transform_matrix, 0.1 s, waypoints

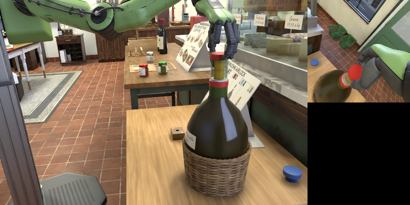R 458 -713 399, 0 -1 -100, -11 -99 1, 48, tips 15 13 125, 24 76 126, 6 76 125, -10 44 55. Base. Camera -8 -1211 510, 43 83 -35, 88 -48 -5
matrix: 0.994 -0.109 -0.002 0.458 -0.109 -0.994 -0.010 -0.713 -0.001 0.011 -1.000 0.399; gripper: 0.048; thumb: 0.015 0.013 0.125; index: 0.024 0.076 0.126; middle: 0.006 0.076 0.125; ring: -0.010 0.044 0.055
base: 0.000 0.000 0.000

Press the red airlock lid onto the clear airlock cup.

matrix: 0.993 -0.117 0.001 0.458 -0.117 -0.993 -0.011 -0.713 0.002 0.010 -1.000 0.399; gripper: 0.050; thumb: 0.015 0.012 0.124; index: 0.024 0.078 0.126; middle: 0.006 0.078 0.125
